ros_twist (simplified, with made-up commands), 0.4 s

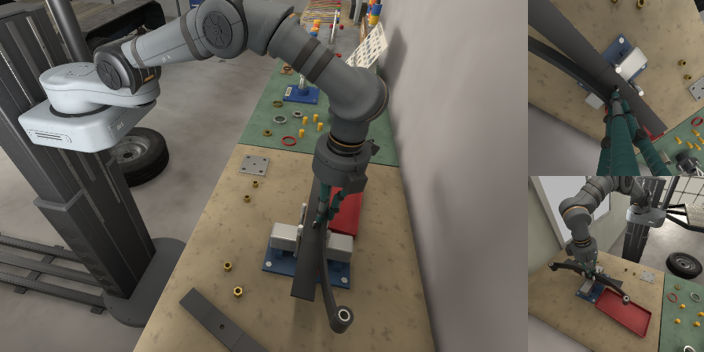R 689 -99 167, -2 2 -100, -100 5 2, 14. Base. Camera 633 -539 669, -14 72 -68, 98 21 2

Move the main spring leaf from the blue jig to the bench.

twist: {linear: {x: 0.000, y: 0.001, z: 0.095}, angular: {x: 0.00, y: 0.00, z: 0.00}}
gripper: {position: 0.001}
cmd_vel: {linear: {x: 0.000, y: 0.000}, angular: {z: 0.000}}
